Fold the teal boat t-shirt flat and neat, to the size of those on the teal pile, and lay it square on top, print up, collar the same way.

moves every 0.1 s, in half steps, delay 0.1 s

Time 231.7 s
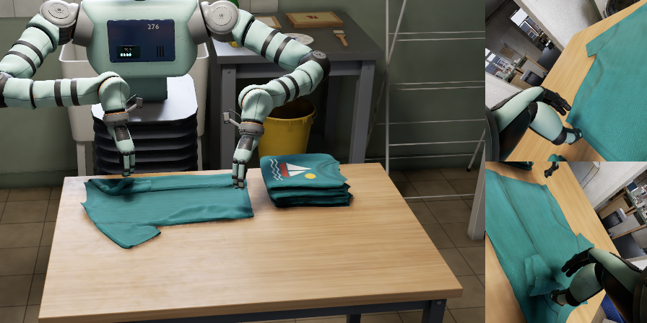C526 R430705659484596521545526415035t513516605i518564605m503564605e351659673 L506707646500600500525500597035t513484604i518437605m503436605e555659729

R508508510510478506500t500499500i500499500 L504504474500520500500t500500501i500501500m500502500
R508508510512478507500t500504500i500497500m500499500 L504504474498522499500t500497500i500503500
R508508510513478505500t500499500i500499500m500498500 L504504474498522499500t500501500i500501500
R508508510513478505500t500504500i500498500m500499500 L504504474500522500500t500500499m500501500
R508506510510480506500t500499500i501500500m500499500 L504502477500520500500t500501500
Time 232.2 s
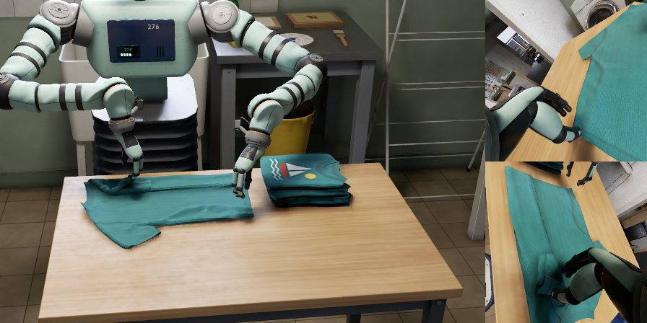C526 R433708661473592528560539430030t513518604i518561605m503562605e355660672 L507709638500600500544500590031t513482604i518439605m503438605e553660724

R503502507505488503500i500501500 L501500487
Ri500501500 L499496497498504499500
hold
hold
R499508502503498502500
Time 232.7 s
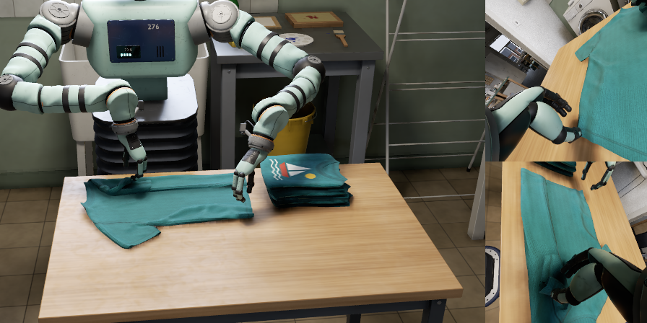C526 R433709662469591529565542437031t513518604i518561605m503561605e358660672 L508709635500600500551500586031t513483604i518439605m503439605e551660721

R499516502506494506500
R498518503504494505500
R497516505502498504500
R494512506
R494510506
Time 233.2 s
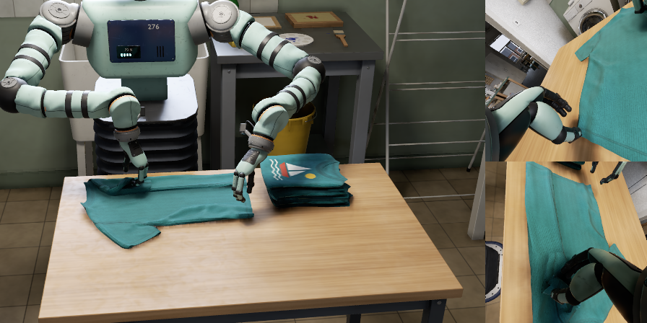C526 R433714663465588532565547440031t513518604i518561605m503561605e359662672 L508710635500600500551500586031t513483604i518439605m503439605e551660721

R492508505
R492506505t500502500i500498500m500497500
R495504504t500504500m500499500
Rt500502500m500498500
R499500502t500502500
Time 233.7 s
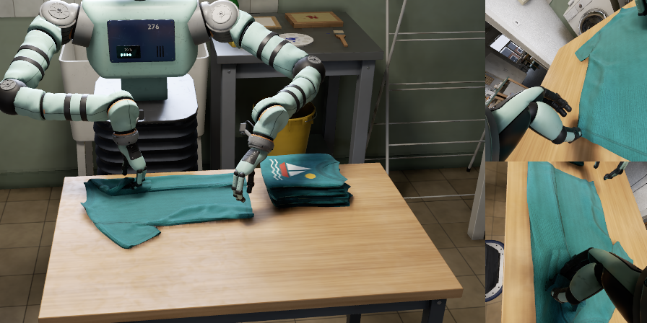C526 R432716664465588531565547440027t513520604i518560605m503560605e358664673 L508709635500600500551500586031t513483604i518439605m503439605e551660721

R499500502t500506498i500496499m500497499
R499500502t500504500i500495500m500496500
R497500501t500504500m500496500
R496500502i500497501m500496501
R498500503t500502500i500496500m500496500
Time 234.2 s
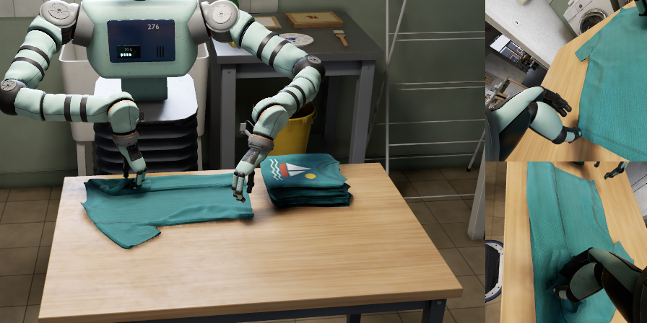C526 R432717664465588531565547440018t513525604i518555605m504556605e358664673 L508709635500600500551500586031t513483604i518439605m503439605e551660721

Rt500503500i500495500m500495500
R499500502t499500500i500498500m500499500
Rt500506498i500495498m500498499
Rt501513496i500492497m500496498
Rt502515495i499490496m500495498
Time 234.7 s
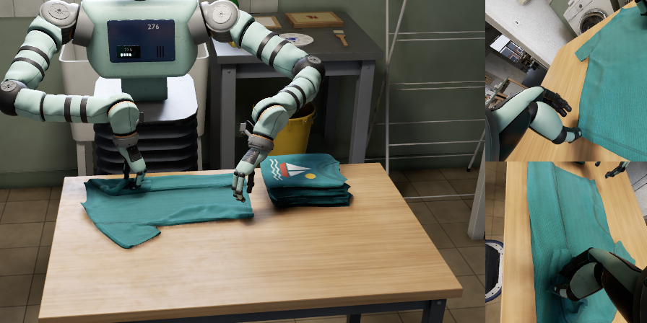C526 R432718664465588532565547440009t513528603i518549604m504551605e358665674 L508709635500600500551500586031t513483604i518439605m503439605e551660721

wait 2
Ri500494498m500498499
Rt501509497m500498500
hold
Ri500493498m500498500
Rt501510496m500497499
Ri500492497
hold
R497496501i499492497
R498484496499504497500
R498472492498508496500
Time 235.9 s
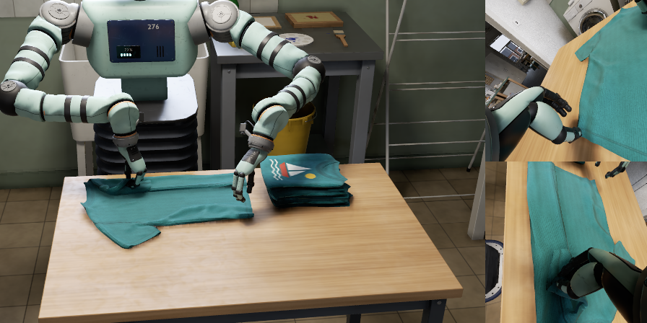C526 R432718664465588531565547440000t513534602i518546604m503546604e358664674 L508709635500600500551500586031t513483604i518439605m503439605e551660721

R495470488497510498500
R496474484497512498500
R498478480498512496500
R498480476498512496500
R498484468497514498500t502511496
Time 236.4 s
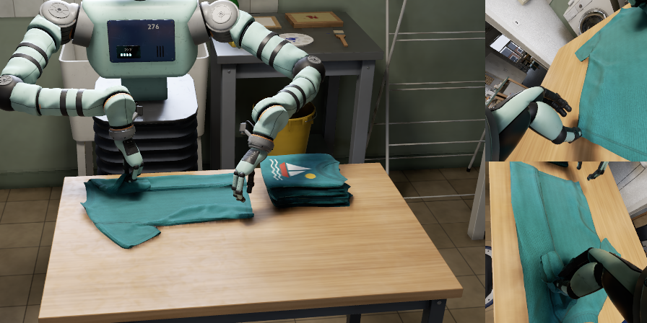C526 R432711659470590532560544433000t513534602i517546604m503546604e357660672 L508709635500600499551500586031t513483604i518439605m503439605e551660721

R495486465498514499500
R496488463498514499500
R497492461497514498500m500497499
R497504461495516497500i500491497
R497514461495518497500
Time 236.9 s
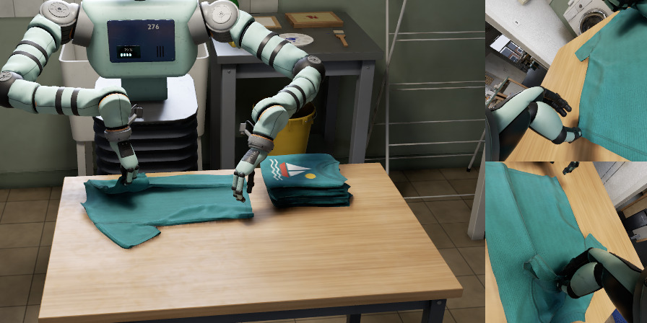C526 R432709649476591535551542425000t513534603i517546604m503546604e358658671 L508709635500600499551500586031t513483604i518439605m503439605e551660721

R498522464494518499500
R499526467494516499500
R499526474497512498500t501512496
R500522481498510499500
R498520487498508499500
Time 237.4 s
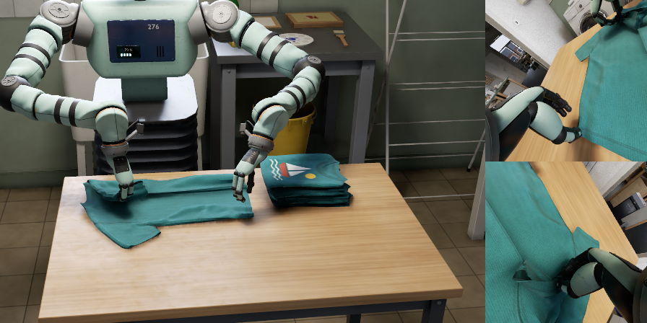C526 R432715639483592535539538416000t513534603i519546605m503546604e361661672 L508709635500600500551500586031t513483604i518439605m503439605e551660721

R498518492i498490496m501496499
R499508497500502500500
Rt502512495
hold
R496498502498500499500
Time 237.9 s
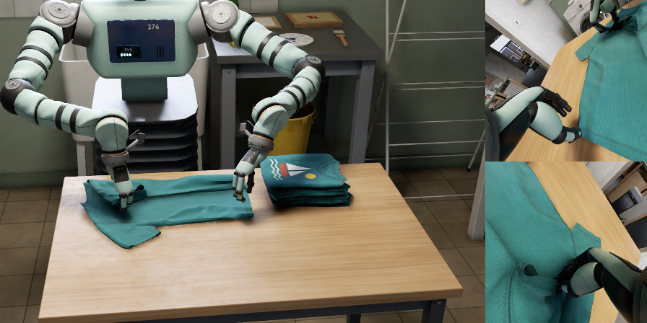C526 R432719637485592535536538415000t512534603i517546605m504545604e362663672 L508709635500600500551500586031t513483604i518439605m503439605e551660721

hold
hold
R502482508497500498500e497502501 L496496514508490498500i500499500
R504468516492502498500e491498499 L493496528515482495500
R502466520490502497500 L494494534516482496500
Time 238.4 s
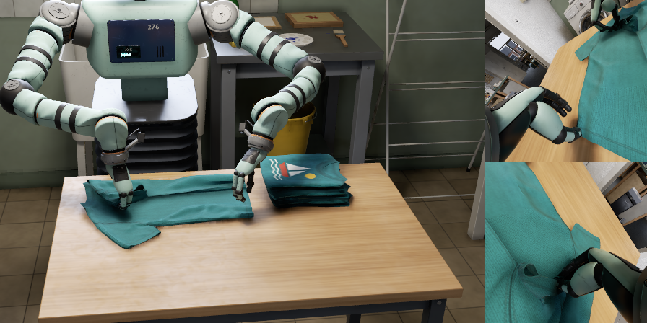C526 R432718637486593534536537414000t512534603i517546605m504545604e361663673 L508710636501600502548498587031t513483604i518439605m503439605e551660721

R502468520490502497500 L494494534518482497500t500501500m500499500
R503470523490502497500 L492494533517482494500
R500472523490502497500 L492496533517482494500i500499500
R499474525490500494500 L493494531519480495500
R499476525490500494500 L493494531519480495500
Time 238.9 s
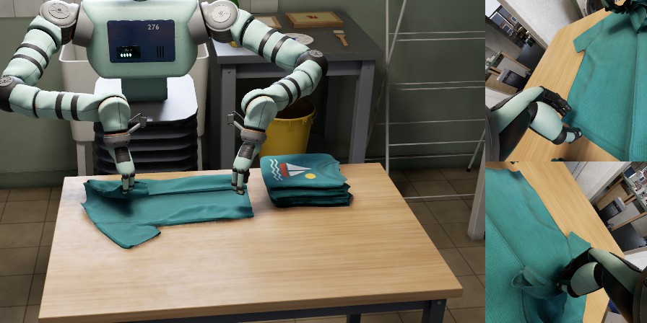C526 R433710642489596524535527410000t512534603i517546605m504545604e357661672 L506709646504598519532481593033t513483604i518438605m503438605e553655721

R498476527489502496500 L492494533517482494500
R499478530489502496500 L495494532517482494500t500501500m500499500
R499478530489502496500 L494496534519482495500
R498480531488502497500 L493496531518482497500i500499500
R499482532489504496500 L493496531516482496500
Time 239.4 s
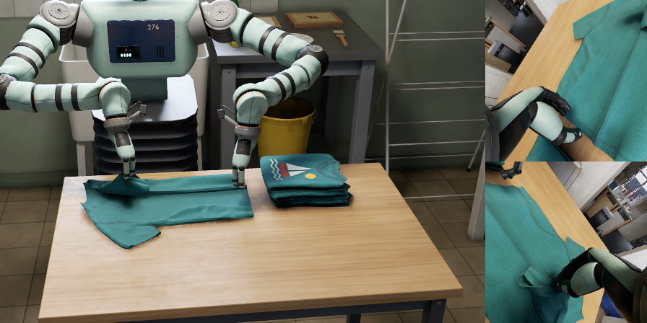C526 R434705649495599513535514407000t512535603i517546605m504545604e353660673 L505708655503593536513464592034t512484604i518438605m503437605e553651719

R499484532489502496500 L494494529516482496500
R499490521492500498500 L496496519511490497500
L498496508504498498500
hold
R499496502
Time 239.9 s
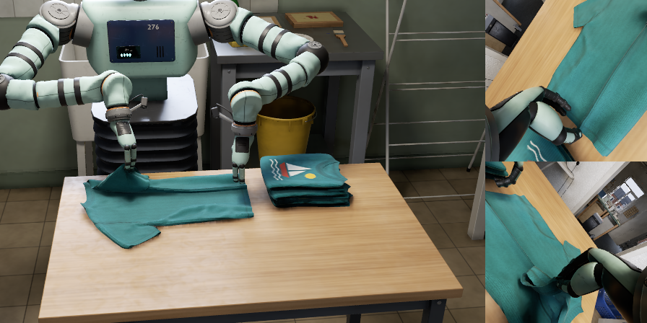C526 R434702655497600505534505406000t512535603i517546605m504545604e352661673 L504708661501588547501453588035t512484604i518437605m503437605e552649717

hold
R497496505
R491488511498500499500
R486480520497502498500
R483476525497500498500
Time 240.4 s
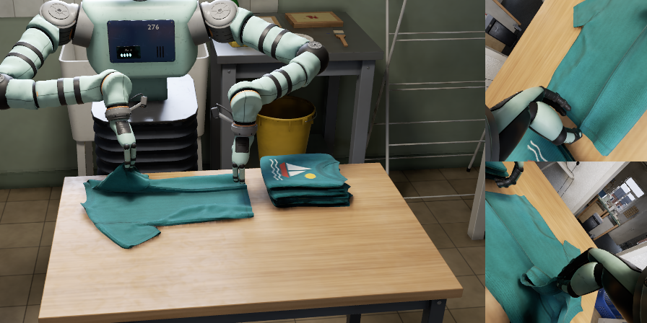C526 R433701656498600505534505406000t512535603i517546605m504545604e351660674 L504708661501588547501453588035t512484604i518437605m503437605e552649717

R485474526496500500500
R485474526496500500500
R485476526497500498500
R483476525497500498500
R484474523496500500500
